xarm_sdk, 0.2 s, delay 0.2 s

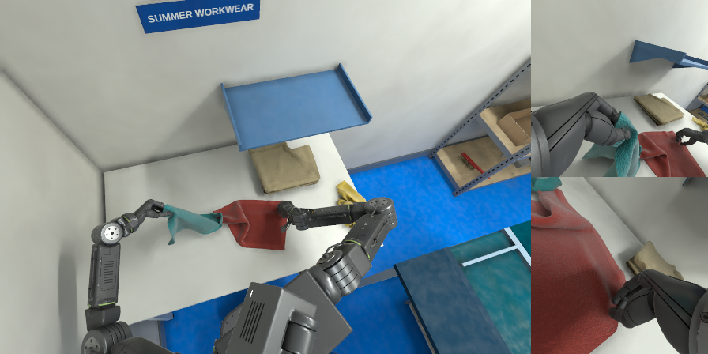R 392 -327 14, 4 -1 -100, 99 -13 4, 5, tips 13 32 104, 17 50 105, 4 49 105, -11 44 102, -24 45 92. L 566 80 287, -41 -69 -59, -88 48 5, 0, tips 14 -33 105, 19 -46 107, 4 -42 107, -10 -38 102, -23 -40 92. Base. Camera 119 49 1214, 35 -32 -88, -59 -80 6
right.set_servo_cartesian([391.9, -326.7, 14.0, 177.9, 0.0, 82.5])
right.set_gripper_position(54)
right.move_thumb(13.4, 31.6, 103.6)
right.move_index(17.4, 49.7, 104.8)
right.move_middle(3.6, 48.9, 105.0)
right.move_ring(-10.8, 43.8, 101.8)
right.move_little(-23.6, 45.5, 91.8)
left.set_servo_cartesian([566.0, 79.5, 287.0, 174.9, -53.6, -114.6])
left.set_gripper_position(0)
left.move_thumb(13.9, -33.3, 105.1)
left.move_index(19.1, -45.6, 106.5)
left.move_middle(4.4, -42.4, 107.4)
left.move_ring(-10.4, -38.3, 102.1)
left.move_little(-22.8, -39.8, 91.9)
base.move(0.0, 0.0, 0.0)

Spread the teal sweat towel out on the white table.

right.set_servo_cartesian([391.2, -327.3, 11.4, 178.0, 0.0, 82.5])
right.set_gripper_position(78)
right.move_thumb(12.5, 29.5, 104.1)
right.move_index(17.4, 48.7, 104.4)
right.move_middle(3.6, 48.8, 104.7)
right.move_ring(-10.8, 43.7, 101.8)
right.move_little(-23.5, 45.4, 91.8)
left.set_servo_cartesian([617.0, 52.4, 322.8, 181.0, -52.8, -124.5])
left.move_thumb(14.6, -51.6, 97.6)
left.move_index(16.7, -31.6, 100.7)
left.move_middle(4.0, -34.3, 103.3)
left.move_ring(-10.4, -39.0, 102.1)
left.move_little(-22.6, -40.5, 91.9)
base.move(0.0, -0.2, 0.0)
